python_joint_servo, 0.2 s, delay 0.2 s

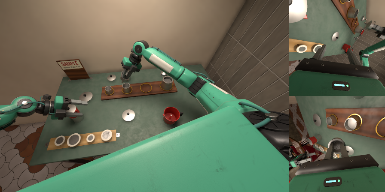R joints 49 28 -45 90 76 -86 45, 637 -93 204, 1 54 -84, -2 -84 -54, 22. L joints 86 63 -112 113 -52 35 30, 498 181 195, 2 -76 -65, 18 -64 75, 73. Torso joints 785. Base. Camera 123 -25 715, 53 -21 -82, -36 -93 0
right.servo_j([0.864, 0.486, -0.777, 1.564, 1.333, -1.504, 0.785])
right.gripper.move(0.022)
left.servo_j([1.504, 1.099, -1.947, 1.971, -0.901, 0.616, 0.521])
left.gripper.move(0.073)
torso.move(0.785)
base.move(0.000, 0.000, 0.000)

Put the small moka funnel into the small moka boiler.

right.servo_j([1.032, 0.349, -1.007, 1.344, 1.087, -1.658, 0.827])
right.gripper.move(0.024)
left.servo_j([1.659, 1.149, -2.188, 1.994, -1.377, 0.741, 1.041])
